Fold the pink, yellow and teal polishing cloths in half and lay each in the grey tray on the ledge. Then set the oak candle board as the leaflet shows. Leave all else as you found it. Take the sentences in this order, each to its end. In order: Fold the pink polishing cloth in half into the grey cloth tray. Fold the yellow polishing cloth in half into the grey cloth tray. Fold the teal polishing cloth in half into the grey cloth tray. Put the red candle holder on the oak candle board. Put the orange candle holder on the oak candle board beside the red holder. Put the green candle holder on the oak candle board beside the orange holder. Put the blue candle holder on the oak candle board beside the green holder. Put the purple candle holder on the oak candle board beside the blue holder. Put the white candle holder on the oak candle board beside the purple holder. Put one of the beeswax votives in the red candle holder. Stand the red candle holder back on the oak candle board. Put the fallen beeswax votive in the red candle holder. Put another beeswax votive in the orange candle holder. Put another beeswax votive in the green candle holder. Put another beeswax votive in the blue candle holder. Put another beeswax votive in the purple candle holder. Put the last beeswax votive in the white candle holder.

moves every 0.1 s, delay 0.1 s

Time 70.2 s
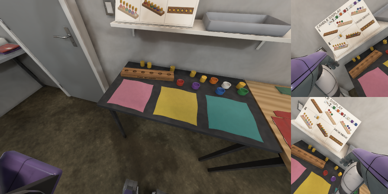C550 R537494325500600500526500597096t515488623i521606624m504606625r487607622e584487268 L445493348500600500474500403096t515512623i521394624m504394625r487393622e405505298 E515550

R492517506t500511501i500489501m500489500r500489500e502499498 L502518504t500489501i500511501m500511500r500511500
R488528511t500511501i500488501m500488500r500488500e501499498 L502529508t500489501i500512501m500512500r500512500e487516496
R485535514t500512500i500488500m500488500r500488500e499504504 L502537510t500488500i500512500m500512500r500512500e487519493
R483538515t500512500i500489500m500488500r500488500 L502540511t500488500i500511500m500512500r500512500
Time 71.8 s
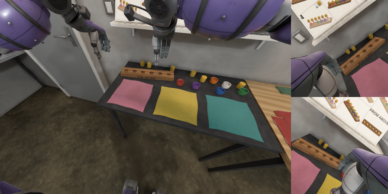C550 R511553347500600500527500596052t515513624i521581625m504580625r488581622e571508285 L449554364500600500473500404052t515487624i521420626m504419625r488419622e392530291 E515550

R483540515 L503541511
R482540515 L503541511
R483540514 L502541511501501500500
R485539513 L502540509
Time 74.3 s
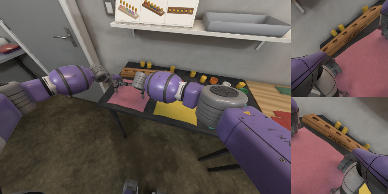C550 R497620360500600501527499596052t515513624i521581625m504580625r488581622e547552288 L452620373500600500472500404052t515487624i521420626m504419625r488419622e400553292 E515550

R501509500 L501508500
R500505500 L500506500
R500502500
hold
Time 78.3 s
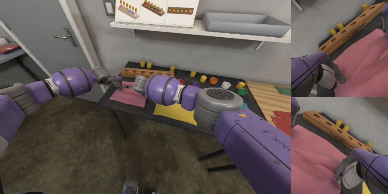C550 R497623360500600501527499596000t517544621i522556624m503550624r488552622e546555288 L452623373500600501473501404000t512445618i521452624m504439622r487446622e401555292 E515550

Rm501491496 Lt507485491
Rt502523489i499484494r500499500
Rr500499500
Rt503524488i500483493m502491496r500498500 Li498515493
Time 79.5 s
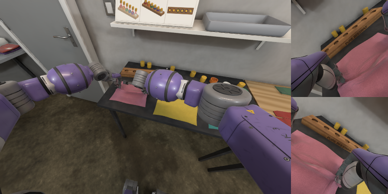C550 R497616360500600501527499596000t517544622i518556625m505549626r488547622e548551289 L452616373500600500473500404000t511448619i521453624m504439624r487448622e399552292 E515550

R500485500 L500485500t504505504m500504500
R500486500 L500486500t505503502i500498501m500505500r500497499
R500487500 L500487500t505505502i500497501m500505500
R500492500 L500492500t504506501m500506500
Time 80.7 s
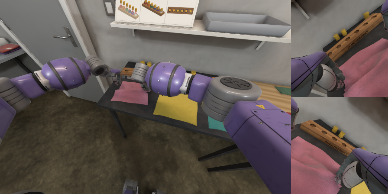C550 R498609360500600501527499596000t516544622i518556625m504548625r488547622e550547290 L452610373500600500473500404015t514467624i523438627m504435625r487437622e398550292 E515550

L504508498t501515500i499486499m500489500r500489499
L503508499r500495499
L502508499i498496499
L501508499
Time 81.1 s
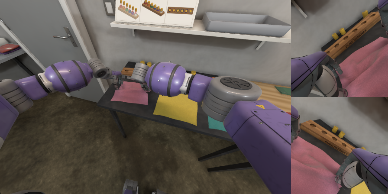C550 R498609360500600501527499596000t516544622i518556625m504548625r488547622e550547290 L454613372500600500473500404041t514481624i522425626m504425625r487426621e399551292 E515550

L501509499
L501509499
L502508499
L502508500
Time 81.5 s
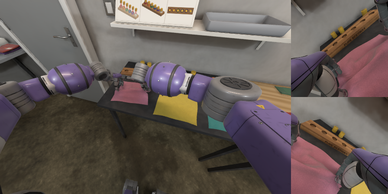C550 R498609360500600501527499596000t516544622i518556625m504548625r488547622e550547290 L454616372500600500473500404042t515482624i521425626m504424626r487424621e399553292 E515550

L501509500
L500509500
L500509500
L500508500
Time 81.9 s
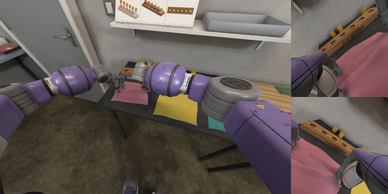C550 R498609360500600501527499596000t516544622i518556625m504548625r488547622e550547290 L454620372500600500473500404042t515482624i521425626m504424626r487424621e401555292 E515550

L500507500
L500507500
L500506500
L500504500
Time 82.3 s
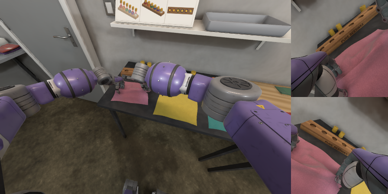C550 R498609360500600501527499596000t516544622i518556625m504548625r488547622e550547290 L455623372500600500472500404042t515482624i521425626m504425625r487424621e401556292 E515550

L500503499
hold
L500503499499500500500m501500500
Lt501500500
Lt501498500i501502499m501502500r500502500
Lt501492500i500508500m500507500r500507500
Lt500488500i500512500m500512500r500512500
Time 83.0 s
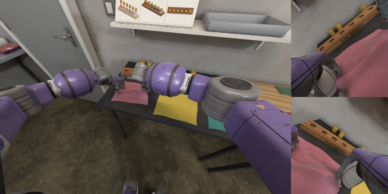C550 R498609360500600501527499596000t516544622i518556625m504548625r488547622e550547290 L454623372500600501473501404042t515482624i521425625m504425625r487425621e401556292 E515550

Lt500488500i500511500r500511500
Lt500494500i500506500m500498500r500505500
Lt500496500i500503500r500503500
Lt500499500m500502500r500504500
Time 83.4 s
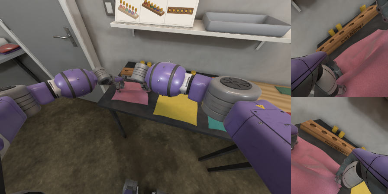C550 R497609360500600501527499596000t516544622i518556625m504548625r488547622e550547290 L455623372500600501472501404022t515471624i521437625m504431626r487436622e401556292 E515550

Lt501495499i500504499m500506500
Lt501492497i500507498m500508499
Lt501492497m500508498r500502500
hold
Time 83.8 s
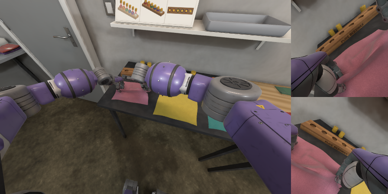C550 R497609360500600501527499596000t516544622i518556625m504548625r488547622e550547290 L455623372500600501472501404016t515466624i521440625m504431626r487440622e401556292 E515550

hold
Lt500499500m500503500
Li500501500
hold
Lt500499500i500501500m500503500r500501500
L499501499i500501500
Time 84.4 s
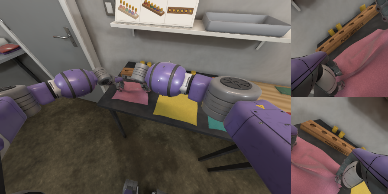C550 R498609360500600501527499596000t516544622i518556625m504548625r488547622e550547290 L455623372500600500472500404006t516461622i521444624m504436625r487442622e401556292 E515550

Lt500498500r500502500
Li500502500
Lm500503500
Lt500498500r500501500
Li500502499r500501500
Lt500497499m500503499r500502500
Li500503499m500503499
hold
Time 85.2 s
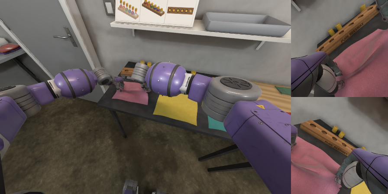C550 R498609360500600501527499596000t516544622i518556625m504548625r488547622e550547290 L455623372500600500472500404003t516460622i521445624m504439625r487445622e401556292 E515550

hold
L500498500
L499495500
L499490501
L499486501m500501500
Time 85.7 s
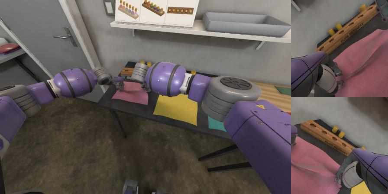C550 R498609360500600501527499596000t516544622i518556625m504548625r488547622e550547290 L454623371500600500473500404002t516460622i521445624m504441624r487445622e401556292 E515550

L499485501
L499486500
L499485500
L499485501r500501500
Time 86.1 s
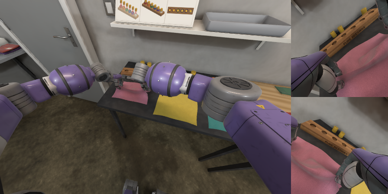C550 R498609360500600501527499596000t516544622i518556625m504548625r488547622e550547290 L454617372500600500473500404001t516460622i521445624m504442624r487445622e400554292 E515550

L499486501
L499487501
L500489501
L500493500
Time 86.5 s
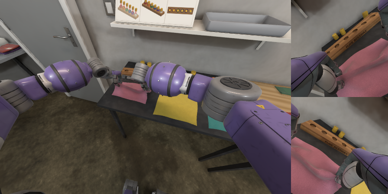C550 R498609360500600501527499596000t516544622i518556625m504548625r488547622e550547290 L453611372500600500473500404001t516460622i521445624m504442624r487446622e398551292 E515550

hold
hold
hold
R500495500 L500495500
R500490500 L500490500
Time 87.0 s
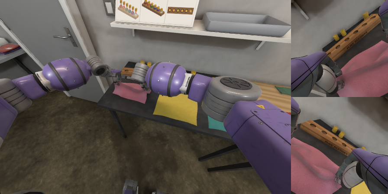C550 R498609360500600501527499596000t516544622i518556625m504548625r488547622e550547290 L453609372500600500473500404001t516460622i521445624m504442624r487446622e398551292 E515550

R500483500 L499483500e497490501
R500479499 L499479500
R501476499 L500476500
R501477499 L501477499
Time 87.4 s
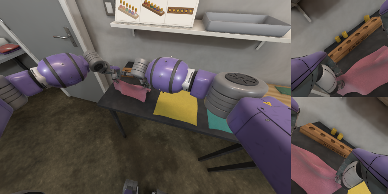C550 R498602360500600501527499596000t516544622i518556625m504548625r488547622e551543290 L453602372500600500473500404001t516460622i521445624m504442624r487446622e397547292 E515550

R501477499499500500500 L502476499
R502477498 L502478498
R503477497 L503477497
R504477497 L504477496500499500500
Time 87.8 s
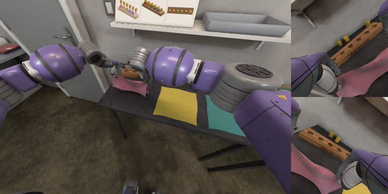C550 R498592359500600500527500596000t516544622i518556625m504548625r488547622e553538291 L454593372500600500473500404001t516460622i521445624m504442624r487446622e396545292 E515550

R504478496500499500500 L505477495
R505478496 L504478495
R505480496 L504480495
R504481497500499500500 L504482496500499500500
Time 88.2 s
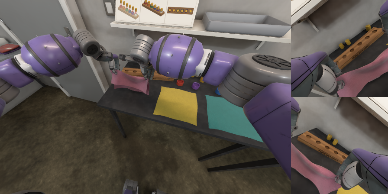C550 R500583357500600500527500596000t516544622i518556625m504548625r488547622e557533291 L456583370500600500473500404001t516460622i521445624m504442624r487446622e396542293 E515550

R503486497 L503486497
R503491498 L502490498
R501496499 L501495499
hold
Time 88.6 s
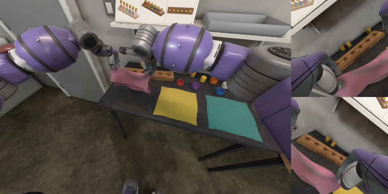C550 R501577356500600500526500597000t516544622i518556625m504548625r488547622e559530291 L457577368500600500474500403001t516460622i521445624m504442624r487446622e396540293 E515550

hold
hold
hold
hold
